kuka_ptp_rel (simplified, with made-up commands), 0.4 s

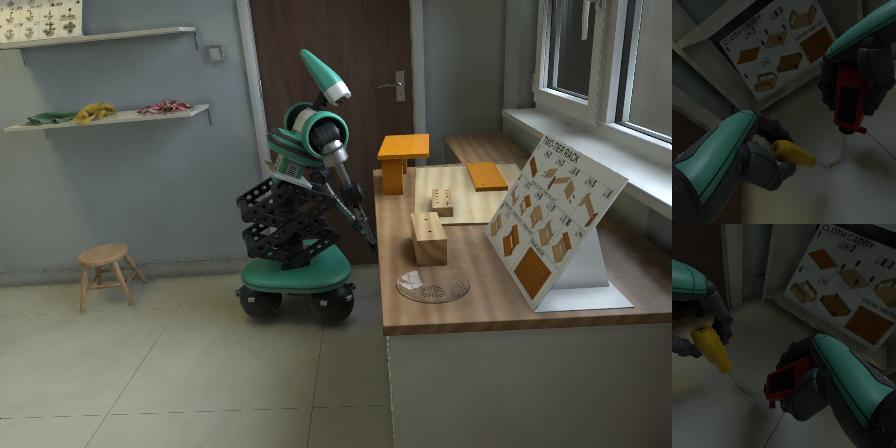R joints 46 2 -76 20 81 19 4, 469 -51 147, 5 35 -93, 100 -4 4, 32, tips -3 21 122, 23 65 124, 7 71 125, -12 77 122, -27 68 109. L joints 36 4 -36 33 1 10 21, 476 71 158, 10 -19 -98, -93 33 -16, 16, tips 15 -30 124, 25 -64 126, 6 -59 125, -10 -43 56, -22 -42 50. Torso joints 24. Base. Camera -358 -2216 1291, 23 91 -36, 96 -28 -9

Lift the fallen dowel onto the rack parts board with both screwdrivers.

R: PTP_REL {A1 -3.53, A2 -0.22, A3 12.67, A4 5.28, A5 11.07, A6 -0.98, A7 -23.55}
R: GRIP(17.2)
L: PTP_REL {A1 -0.12, A2 0.37, A3 -0.21, A4 0.81, A5 0.05, A6 -0.48, A7 0.25}
L: GRIP(1.0)
